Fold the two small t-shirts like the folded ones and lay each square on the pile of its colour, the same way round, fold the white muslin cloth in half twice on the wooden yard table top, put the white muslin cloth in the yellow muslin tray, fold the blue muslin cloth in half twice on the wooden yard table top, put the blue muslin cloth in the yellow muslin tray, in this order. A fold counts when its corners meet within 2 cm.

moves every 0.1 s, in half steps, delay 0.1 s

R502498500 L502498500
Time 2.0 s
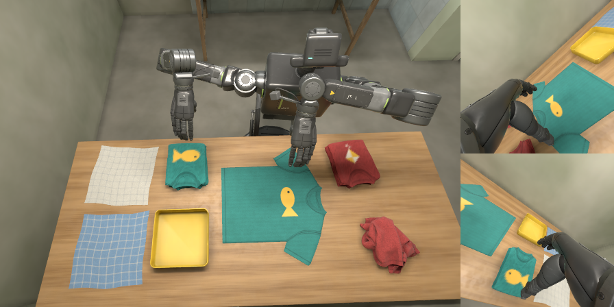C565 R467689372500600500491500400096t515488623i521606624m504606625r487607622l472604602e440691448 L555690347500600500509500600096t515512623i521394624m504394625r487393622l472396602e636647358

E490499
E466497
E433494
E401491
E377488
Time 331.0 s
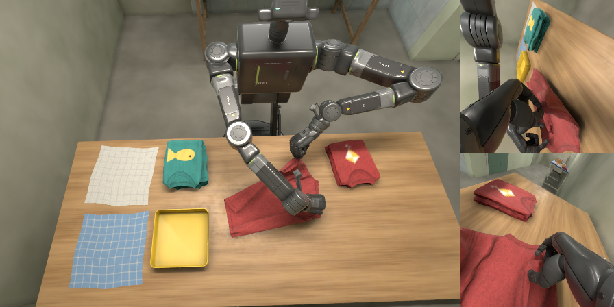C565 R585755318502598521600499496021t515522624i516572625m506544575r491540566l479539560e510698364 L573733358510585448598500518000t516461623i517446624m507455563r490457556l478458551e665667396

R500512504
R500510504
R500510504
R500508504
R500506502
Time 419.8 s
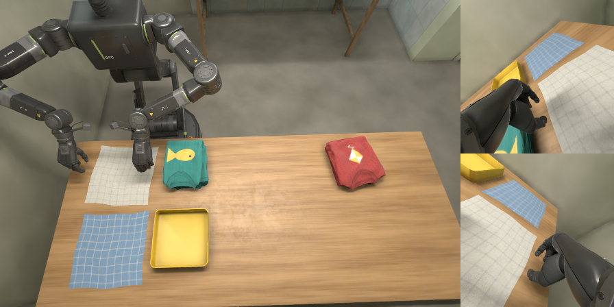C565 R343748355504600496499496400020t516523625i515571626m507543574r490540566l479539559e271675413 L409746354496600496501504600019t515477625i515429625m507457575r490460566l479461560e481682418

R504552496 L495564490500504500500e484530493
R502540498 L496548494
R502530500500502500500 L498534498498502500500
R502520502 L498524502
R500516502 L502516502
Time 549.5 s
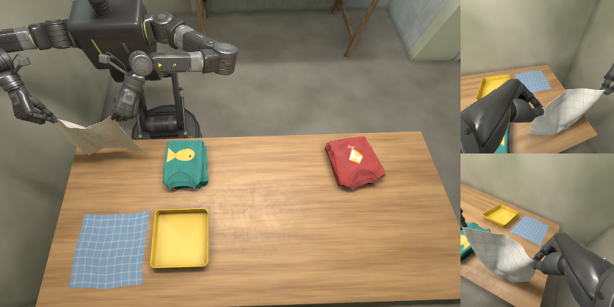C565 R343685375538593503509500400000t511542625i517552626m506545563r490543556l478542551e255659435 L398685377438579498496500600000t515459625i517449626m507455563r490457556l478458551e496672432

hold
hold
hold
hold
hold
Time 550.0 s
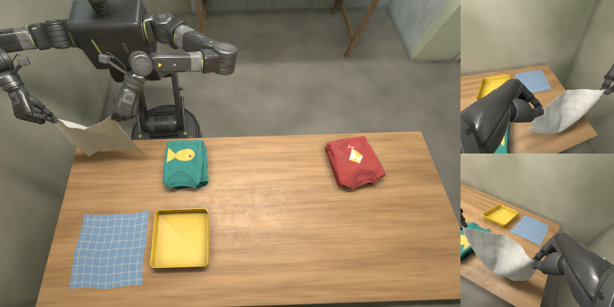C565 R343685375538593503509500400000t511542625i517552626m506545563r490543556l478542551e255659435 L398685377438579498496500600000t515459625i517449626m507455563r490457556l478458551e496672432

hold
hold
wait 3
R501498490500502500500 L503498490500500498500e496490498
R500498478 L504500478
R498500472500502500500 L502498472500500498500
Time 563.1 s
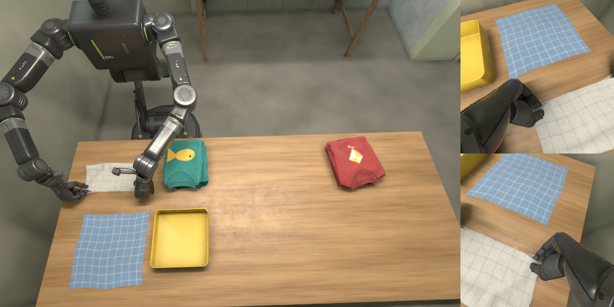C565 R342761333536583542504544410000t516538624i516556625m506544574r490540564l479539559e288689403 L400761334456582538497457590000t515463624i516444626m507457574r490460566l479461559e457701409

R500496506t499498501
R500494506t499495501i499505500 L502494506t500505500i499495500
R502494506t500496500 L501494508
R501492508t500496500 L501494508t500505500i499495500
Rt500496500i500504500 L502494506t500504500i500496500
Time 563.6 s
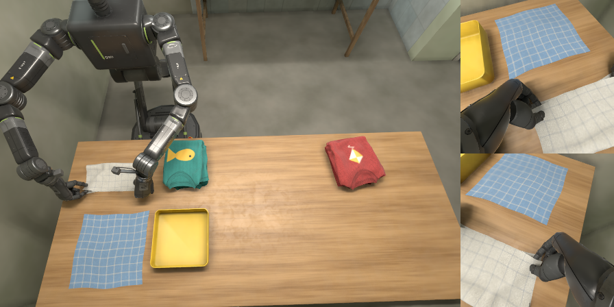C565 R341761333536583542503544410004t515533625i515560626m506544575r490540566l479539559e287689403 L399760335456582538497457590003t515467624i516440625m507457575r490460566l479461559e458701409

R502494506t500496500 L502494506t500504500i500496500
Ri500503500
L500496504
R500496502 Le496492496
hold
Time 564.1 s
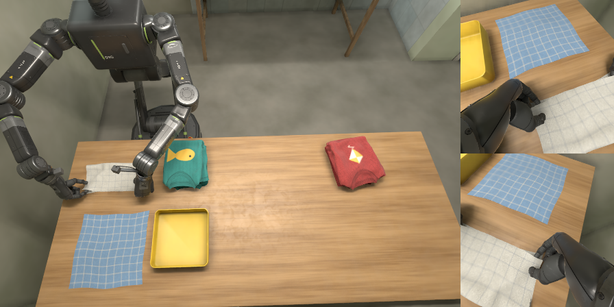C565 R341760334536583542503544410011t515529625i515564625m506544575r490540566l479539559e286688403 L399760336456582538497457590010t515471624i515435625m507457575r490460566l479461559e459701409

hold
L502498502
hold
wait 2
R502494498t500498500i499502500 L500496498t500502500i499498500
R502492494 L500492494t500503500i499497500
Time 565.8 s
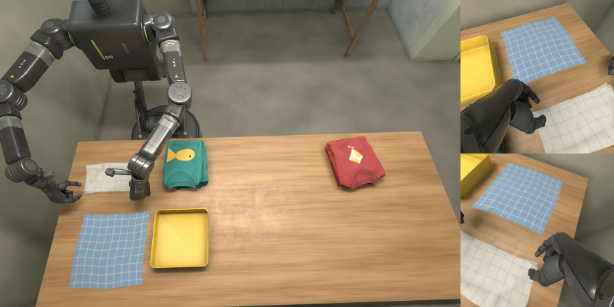C565 R342750328536583542504544410017t515525625i515569625m506544575r490540566l479539559e291685401 L400749329456582538497457590017t515476624i515431625m507457575r490460566l479461559e453695406

hold
hold
hold
hold
R504496504498494500500t500499500 L497496510498506498500
R508496507496488502500i500501500e506496496 L495496516496512496500t501501500i500499500
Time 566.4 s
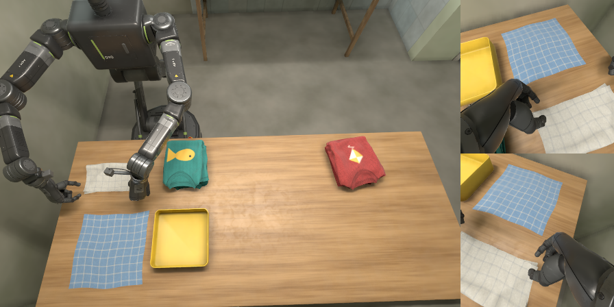C565 R342748327536583542504544410017t515525625i515569625m506544575r490540566l479539559e291685401 L400748329456582538497457590017t515476624i515431625m507457575r490460566l479461559e453694406

R510498507494484502500e506496498 L495496518496516496500
R510496507494484502500t501498500i500501500 L495496518494518496500t500502500
R510496507494484502500i500501500 L493496518494518496500i500499500
R510498507494484502500t500498500i500501500 L491498519494518496500i500498500
R512498507494482500500i500501500 L491498519494518496500
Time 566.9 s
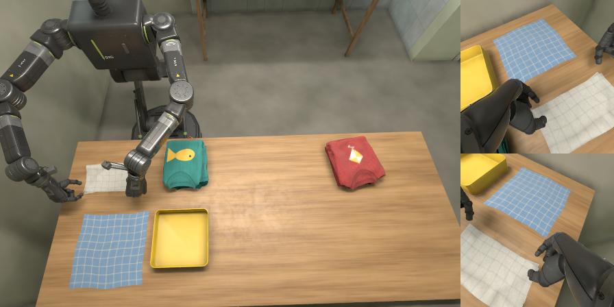C565 R344748329529586542516539409020t515523625i515570626m506544575r490540566l479539559e292684401 L398748333466585540509461591019t515477624i515430626m507457575r490460566l479461559e455694406

R512498507494480500500t500499500i500502500 L493498520494520496500t500501500
R511498509494480502500 L493498520492520495500
R513496509492480501500t500499500 L488496521492522497500t500502501i499499500
R513496509492478499500 L488496523492522497500
R514498507492478499500t500498500i500501500 L488496523492524495500t500502500i500498500e504494500
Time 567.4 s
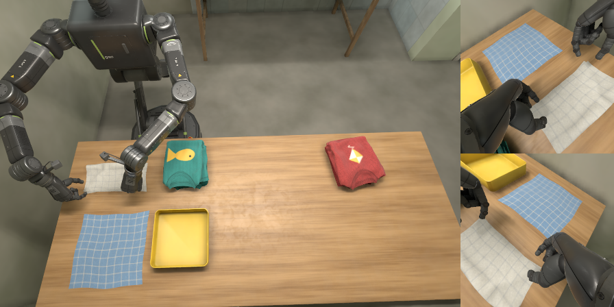C565 R346748330520589541532534412022t515521625i515572626m506544575r490540566l479539559e293685400 L396748338477589540525466591022t515479624i515428626m507457575r490460566l479461559e457694407

R516498507492476499500 L486498523490524495500
R516496507492476499500t500498500i500502500 L486498523490526495500
R515498509492474499500 L486500525490526495500i500499500
R517498511490472499500t500498500i500502500 L484498523490528497500t500501500i500499500
R519498511490472499500t500499500 L482498523488528497500
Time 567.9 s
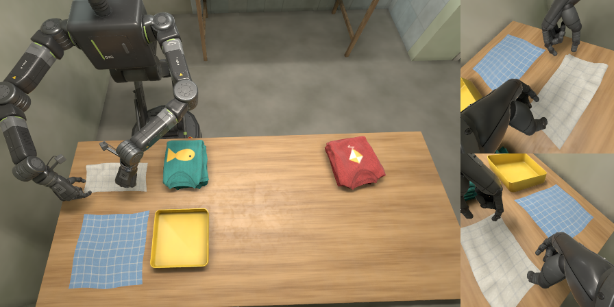C565 R350749331512592538552527419025t515519625i515574626m506544575r490540566l479539559e294687400 L392748344490593536544472585024t515480624i515426626m507457575r490460566l479461559e459694408

R519498509490472499500t500498500 L482498523488528497500t500502500i500498500
R519498509492470497500t500499500e516502495 L482498525488530497500
R519498509492470497500t500498500i499501500 L482498523488530499500
R519498509490470497500 L482498523488530499500
R521498510490470497500i500502500 L482498521488530499500t501502500i500499500
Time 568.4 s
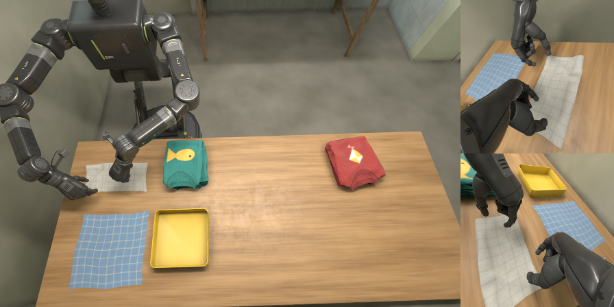C565 R354749333503594533573520434028t515517625i515576626m506544575r490540566l479539559e297688399 L388749349500596526565480573027t515482624i515424626m507457575r490460566l479461559e460695408

R521498510490470497500 L480500521488530499500
R523500512490468497500t500499500 L478500520488530499500t500502500i500498500e496500500
R525502512490466497500i500501500 L477500518486532501500i500499500e496500500
R527502512490462497500t501498500i500501500 L472500520486534501500t500501500i500499500
R527502512490462495500 L472506520486536503500t500501500i500499500
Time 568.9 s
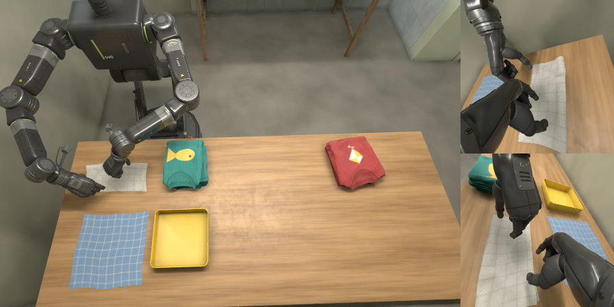C565 R360750335497597524589513457030t515516625i515578626m506544575r490540566l479539559e301690398 L382749353506599513584487553030t515484624i515422626m507457575r490460566l479461559e460696408

R527502510490464495500i500501500 L473504518486534503500t500501500
R525506510492466495500t500499500 L473504516486532503500t500501500i500499500
R525506510492468495500i500501500 L475506516488530503500t500501500i500499500
R523506510492470495500i500501500 L479508515490526503500
R521506510492474495500t500499500i500501500 L481506513492524503500t500501500i500499500
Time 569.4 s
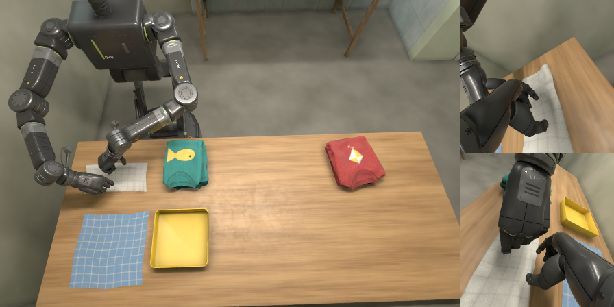C565 R367751336495599515599507487032t515514625i515579626m506544575r490540566l479539559e308693397 L375751357506600500596494527032t515485624i515421626m507457575r490460566l479461559e458699409

R517508509494478496500 L483508511492520503500
R514508507496482498500 L485510509494516504500
R512508505496486498500 L487508507496514504500
R510508505498488498500 L489508507496512504500t500501500
R506508504498492498500 L494510506496508502500
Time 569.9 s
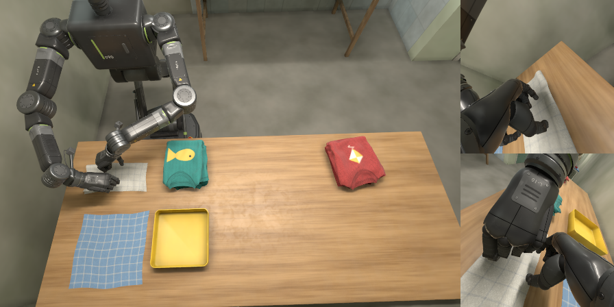C565 R371754337496599509600503504033t515514625i515580626m506544575r490540566l479539559e315695397 L371754358502600493599499512032t515486624i515420626m507457575r490460566l479461559e456702409

R504510504498494500500 L496510506
R502512504 L498510504500502500500
R502514504 L500514502
R502520504 L500520502
R500522502 L500524502
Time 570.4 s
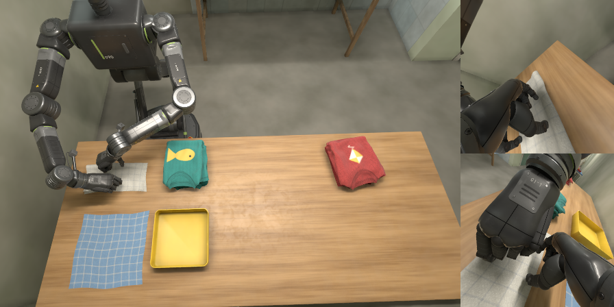C565 R372758338496600509600503508033t515514625i515580626m506544575r490540566l479539559e318697397 L370758359502600492600499508033t515487624i515420626m507457575r490460566l479461559e455705409

R500514502 L500516502
hold
hold
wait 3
R500500502 L502500502
R500502502 L502502502
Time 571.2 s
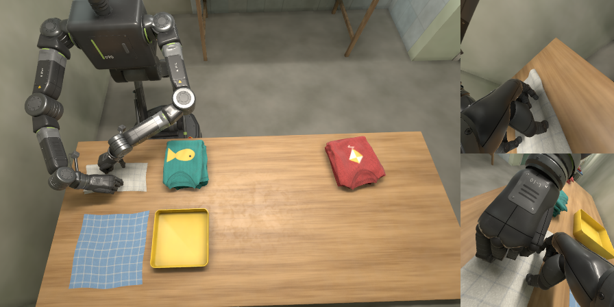C565 R372761338496600509600503508033t515514625i515580626m506544575r490540566l479539559e319699397 L370761359502600492600499508033t515487624i515420626m507457575r490460566l479461559e454707410

R500504504 L500506502
R500506504 L500506502
R500506504 L500508502e500500500
R502506504 L500508502e500500500
R500504502i500501500 L500506502e498502500
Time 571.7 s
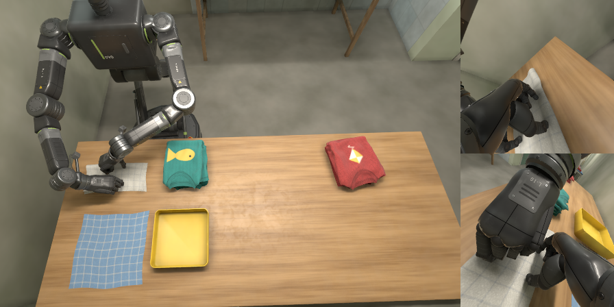C565 R372763338496600509600503508033t515514625i515579626m506544575r490540566l479539559e320700397 L370762359502600492600499508033t515487624i515420626m507457575r490460566l479461559e454707410

R500506502
R500506502500500500500i500502500 Li500499500
hold
Ri500503500
R498504504
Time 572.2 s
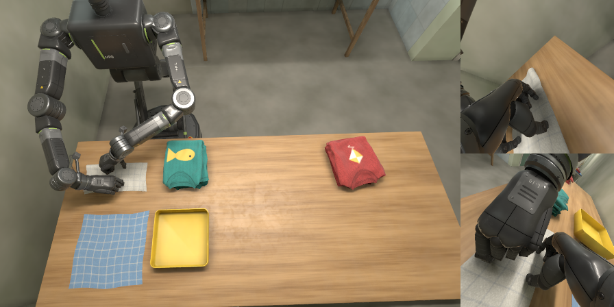C565 R372763338497600508600502508032t515514625i515578625m506544575r490540566l479539559e321700397 L370763359501600492600500508033t515487624i515421625m507457575r490460566l479461559e454707410

Ri499504500 Li500498500
hold
Rt500503500i500499501 Lt500497500i500502500
Rt500505500i500496501 L502504502t500495500i500505500
Rt500505500i500495501
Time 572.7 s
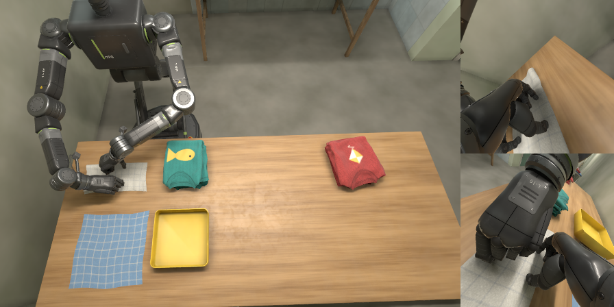C565 R372763338498600508600502508031t515515625i515578625m506544575r490540566l479539559e320700397 L370763359501600492600500508032t515486624i515421625m507457575r490460566l479461559e454707410

R498506502t500505500i500495500 Lt500495500i500505500
Rt500504500i500493500 Lt500496500i500505500
Rt499504500 Lt500496500i500505500
Rt499504500i500493500 Lt500496500i500505500
Rt500504500i501492500 Lt500496500i500505500
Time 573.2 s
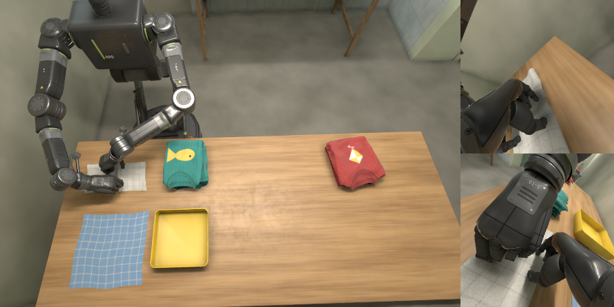C565 R373763338498600508600501508022t515522625i515574626m506544575r490540566l479539559e321700397 L370763359501600492600500508023t515479624i514425625m507457575r490460566l479461559e454707410

Rt500505500i500492500 Lt500496500i500505500
Rt500505500i500491500 Lt500496500i501506500
Rt500505500i500491499 Lt500496500i501506500
Rt500505500i501491499 Lt500496500i501506500
Rt500505500i501491499 Lt500496500i500506500
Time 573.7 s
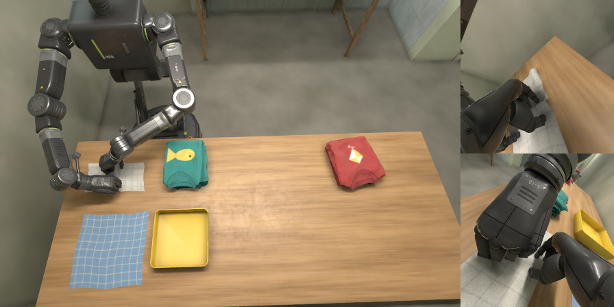C565 R373763338498600508600502508010t515529625i515564626m506544575r490540566l479539559e321700397 L370763359501600492600500508015t515474624i515430626m507457575r490460566l479461559e454707410

Rt500506500 Lt500496500i500506500
Rt500506500i501493500 Lt500496500i501507500
Rt500507499i501493499 Lt500496500i501508500
Rt500509499i501497499 Lt500496500i501508499
Rt500509499i500499499 Lt500496500i501508499
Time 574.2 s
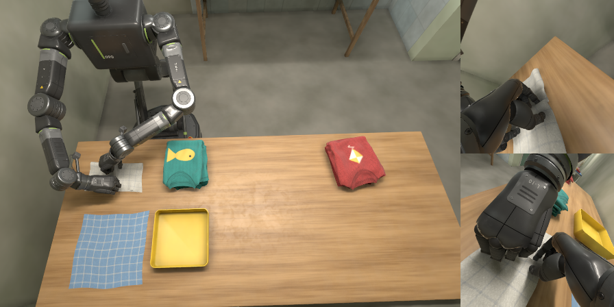C565 R372763338497600508600502508003t515533625i516557626m506544575r490540566l479539559e321700397 L370763359501600492600500508006t515468624i515437626m507457575r490460566l479461559e454707410

Rt500508498i501493498m500500499 Lt500496500i501508499
Rt501514495i503484495m500500497r500500498l500500498 Lt500495500
Rt501520492i504477492r500500497l501500497 Lt500495500i501506500
Rt501519493i503479492m500500497 Lt500493499i500501499
Rm500500497r500500497l501501497 Lt500492499i500501499
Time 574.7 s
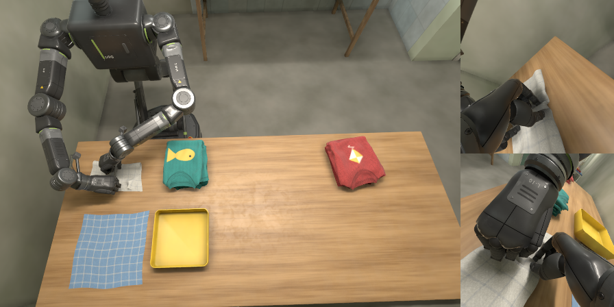C565 R372763338497600508600502508000t516538624i517552625m506544572r490540563l479539557e321700397 L370763359501600492600500508000t514464625i516442627m507457575r490460566l479461559e454707410

Rm500500497r500500497 Lt501496499i501506499
Ri501482492m500500497l500500498 Lt501490497i502514497m500500498r500500499l500500499
Rm500500497r500500497l500500498 Lt502484493i503520493m500500497r500500497l500500497
Rm500500497l500500498 Lt503479491i504524490m500500497l501500497
Rt501519492m500500497r500501497l500501498 Lm500500497r500500497
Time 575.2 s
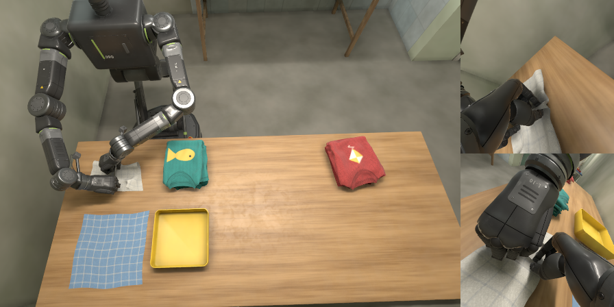C565 R372763338497600509600502508000t516538625i517551625m506544567r490540559l479540554e321700397 L370763359501600492600500508000t513460624i516445626m507457572r490460564l479461557e454707410

Rm500500497l500501498 Lt505481493m500500497r500500497l501499498
Lm500500497l501499498
Rm500501498r499501499l500501499 Lm500500497r500500497l500500498
Lm500500497r500500497l500500498
Rr499501499 L500506504m500500497l500500498
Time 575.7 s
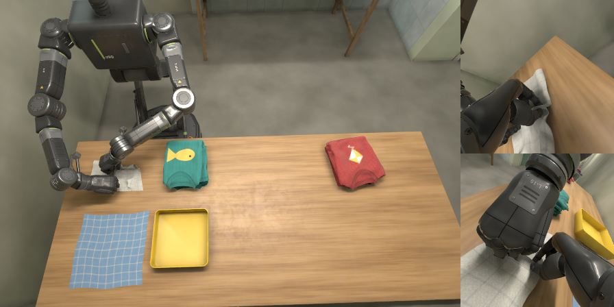C565 R372763338497600509600502508000t516538624i517551625m506545563r490542557l478541551e321700397 L370763359501600491600500509000t513459624i519446626m507457568r490460560l479460554e454707410

Rr500501499 Lm500500497r500499498l500499498
Lm500500497r500499498
Lm500499498l500499499
R496502502 L500504504r499499499l500499499
R496500502r500501500 L500500504m500499499
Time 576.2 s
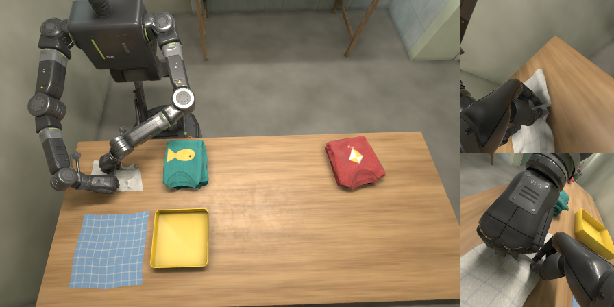C565 R372763338497600509600502508000t515538624i517551625m506545563r490542556l478541551e321700397 L370763359501600491600500509000t513459624i519446626m507456563r490459557l479459552e454707410

R498496502 L500498504m500499499r500499499
R498494502 L500494504r500498499
R498490502 L500490504
R498488502 L500488504
R500486504 L500486504
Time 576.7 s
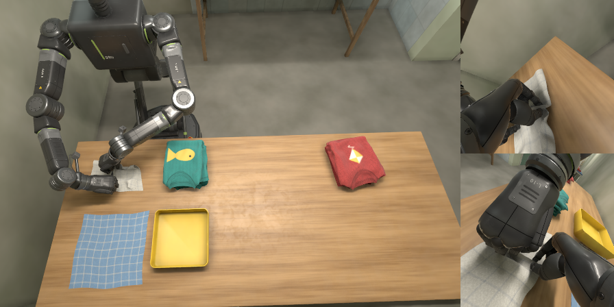C565 R372762337497600509600503508000t515538624i517552625m506545563r490543556l478541551e320700397 L370762359502600492600499508000t513459624i519446626m507455562r490457556l478459551e454707410

R500488504t502519493e500488498 L502486502
R500488504 L502488502
R500490502 L500490502
R500492502 L500492502
R500492502 L500492502
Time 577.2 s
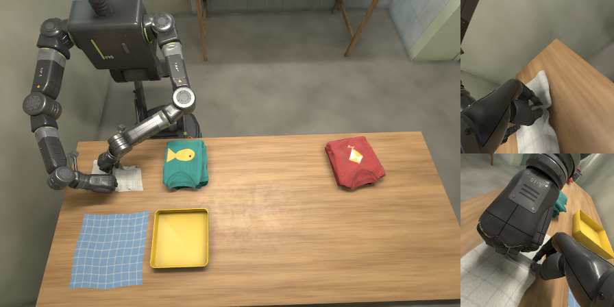C565 R372760338497600509600503508000t515538624i517552625m506545563r490543556l478541551e318698397 L370759359502600492600499509000t513459624i519446626m507455562r490457556l478459551e455705409

R500494504
hold
hold
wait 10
Rt501509496i502492496m500500502r500499502l500499501
Rt500493499i499509500m500499507r500498506l501498506
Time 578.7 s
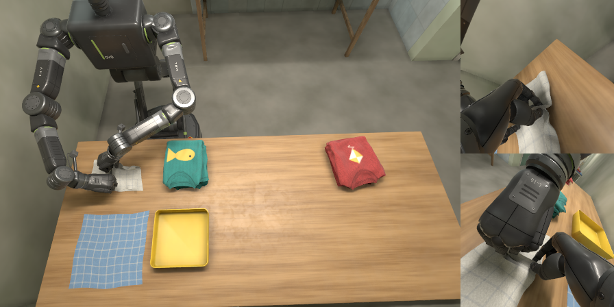C565 R372759338497600509600503508000t516539624i516552626m506545563r490543556l478541551e318697397 L370759359502600492600499508000t513459624i519446626m507455562r490457556l478459551e455705409

Rt499483500i498521501m500500507l501498505
Rt499481501i498521500m500499504l500499503
Rt500488501i499513500m500500502r500500502l500500502
Ri500503499m500500502r500500502
Rr500500502
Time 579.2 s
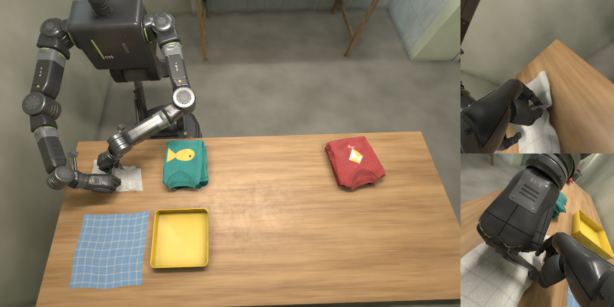C565 R372759338497600509600503508022t515522624i515573626m507544570r490541562l478539556e318697397 L370759359502600492600499508000t513459624i519446626m507455562r490457556l478459551e455705409

Rm500499503r500500502l500500502
Rm500499503
Rm500500502
Rr500499501l501500501
hold
Rr500499501
R500500504
R500502504
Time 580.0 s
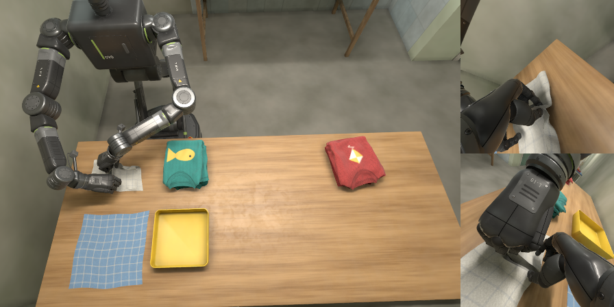C565 R372759338497600509600503508022t515521624i515573625m507544574r490540566l479539560e318697397 L370759359502600492600499508000t513459624i519446626m507455562r490457556l478459551e455705409

R500504506
R500506506500500498500
R498510506
R498510506500500498500
R499508508500500498500
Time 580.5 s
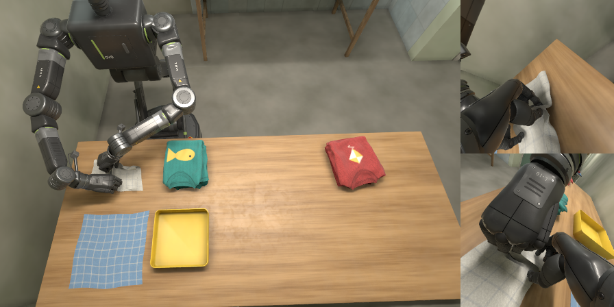C565 R372762338498600509600502508022t515521624i515573625m507544574r490540566l479539560e317699397 L370759359502600492600499508000t513459624i519446626m507455562r490457556l478459551e455705409

R499508508
R500506506
R500502504
R500502504
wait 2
Rt500503500i500498500
Rt500505500i500496500
hold
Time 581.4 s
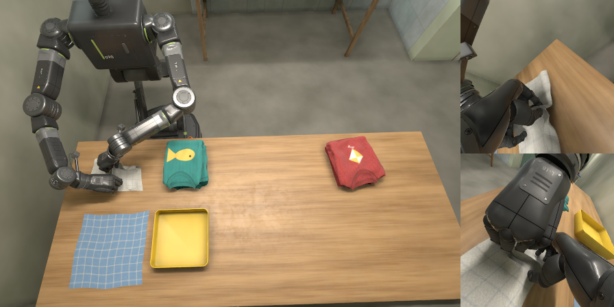C565 R372763339498600509600501508021t515522624i515572625m507544574r490540566l479539560e317700398 L370759359502600492600499508000t513459624i519446626m507455562r490457556l478459551e455705409

Rt500505500i500496500
Rt500505500i500496500
Ri500496500
Rt500505500i500495500
Rt500505500i500495500
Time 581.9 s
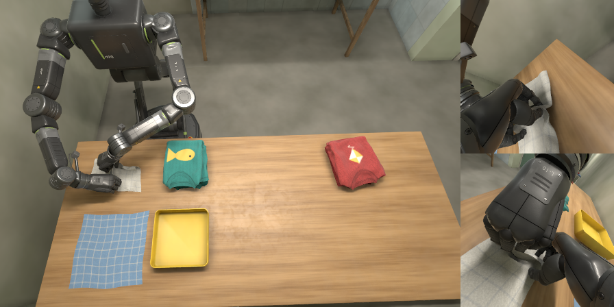C565 R371763339498600509600501508014t515527625i515567625m507544574r490540566l479539560e317700398 L370759359502600492600499508000t513459624i519446626m507455562r490457556l478459551e455705409

Rt500505500i500495500
Rt500505500i501495500
Rt500506500i501495500
Rt500507499i501495500
Rt499507499i500494500
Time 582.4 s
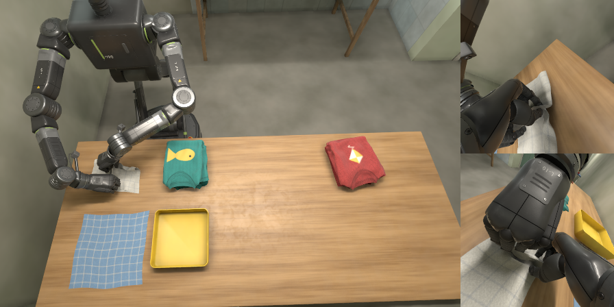C565 R371763339498600509600501508006t515532625i516561626m507544574r490540566l479539560e317700398 L370759359502600492600499508000t513459624i519446626m507455562r490457556l478459551e455705409

Rt499507499i500493499
Rt500505500i501493500
Rt500505500i501493499
R498504504500500500500t500506499i500498499
Rt500508499
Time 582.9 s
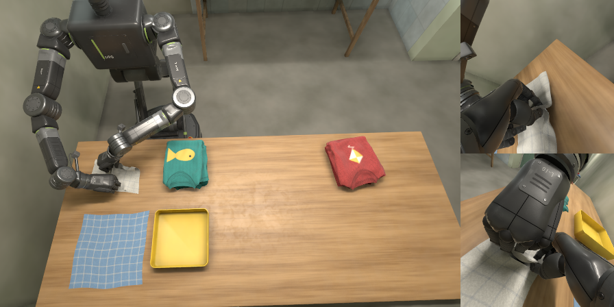C565 R372763339499600509600501508000t515537625i516556627m507544574r490540566l479539560e317700398 L370759359502600492600499508000t513459624i519446626m507455562r490457556l478459551e455705409

Rt501508498i502491498
Rt501514495i503483495m500500498r500500498l500500498
Rt502520492i504476491m500500497r500500497
Rt502521491i504476490m500500497r500500497l501500497
Rm500500497r500500497
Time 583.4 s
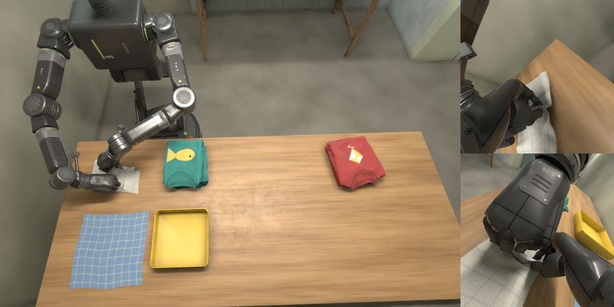C565 R372763339499600509600500508000t515540625i517555626m507544571r490540563l479539558e317700398 L370759359502600492600499508000t513459624i519446626m507455562r490457556l478459551e455705409

Rm500500497r500500497l501500497
Rm500500497r500500497
Rm500500497r500500497l500500498
Rm500500497r500500497l500500498
Rm500500497l500500498
Rm500500497r500501498l500501498
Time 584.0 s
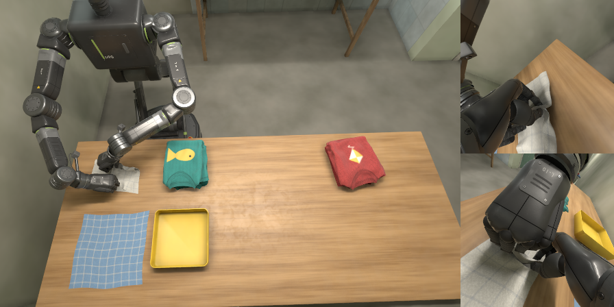C565 R372763339499600509600500508000t515540625i516555626m507544567r490540559l479539554e317700398 L370759359502600492600499508000t513459624i519446626m507455562r490457556l478459551e455705409

hold
Rm500501498l500501499
R498502502r499501499l500501499
R498498502500500498500
R498496502r499501499l500501499
R498496504r500502499
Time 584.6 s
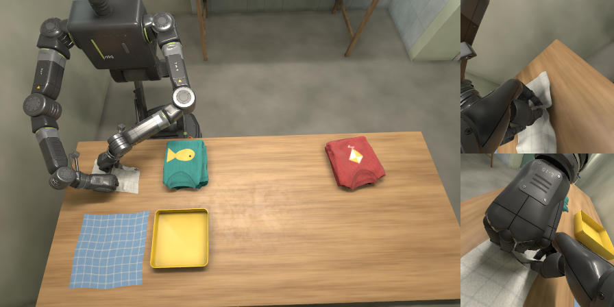C565 R372763339499600509600500508000t515540625i516554626m507545563r490541557l478541551e316700398 L370759359502600492600499508000t513459624i519446626m507455562r490457556l478459551e455705409

L500496502
R500496502
R500496502
hold
Ri504478491
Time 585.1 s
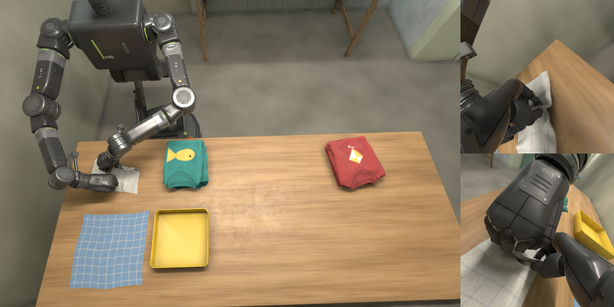C565 R371762339500600509600499508000t515540625i516554626m507545563r490543556l478542551e316700398 L370759359502600492600499508000t513459624i519446626m507455562r490457556l478459551e455705409

Rt502516494i503483493m500500502r500500502l500500501
Rt501503498i501496498m500499506r500497503l501497503
Rt500492499i499509499m500497509r500498505l501498505
Rt500489500i499510499m500499508r500498508l501498507
Rt500488500i499511499m500499504
Rt500495500i499505500m500500502
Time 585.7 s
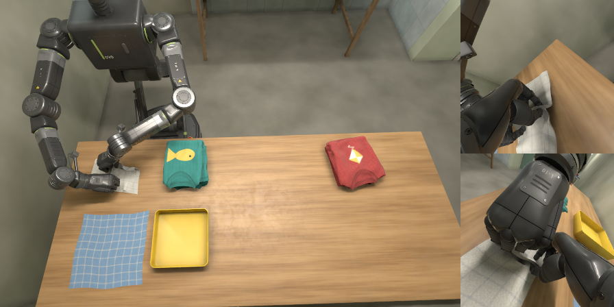C565 R371762339500600509600499508006t515532624i515562625m507543572r490540563l479539557e316700398 L370759359502600492600499508000t513459624i519446626m507455562r490457556l478459551e455705409

Rt500499500m500500502r500500502l500500501
Rl500500501
Ri500499500
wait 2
R498498504
R496498504500500498500
R492498501
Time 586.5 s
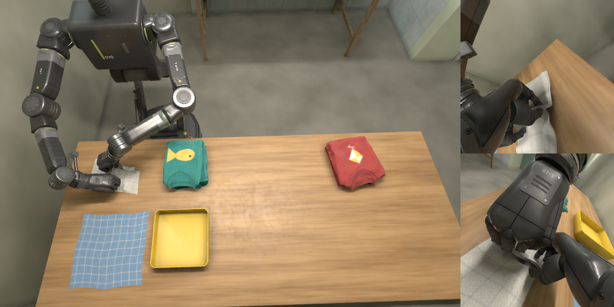C565 R371762339500600509600499508010t515529624i515564625m507543574r490540566l479539560e316700398 L370759359502600492600499508000t513459624i519446626m507455562r490457556l478459551e455705409

R488498501500500498500
R490498503
R494496504500500498500
R498496504
hold
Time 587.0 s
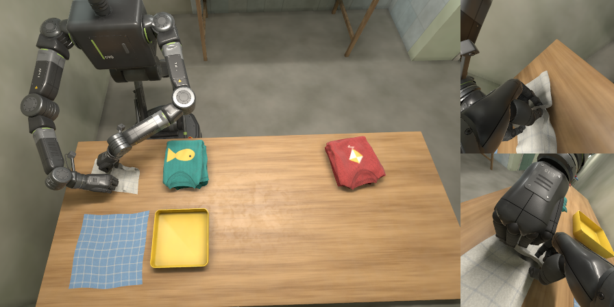C565 R369762339502600509600497508010t515529624i515564625m507543574r490540566l479539560e314700398 L370759359502600492600499508000t513459624i519446626m507455562r490457556l478459551e455705409

hold
R500498502
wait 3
R500500504
R500502504498500498500
R498504506
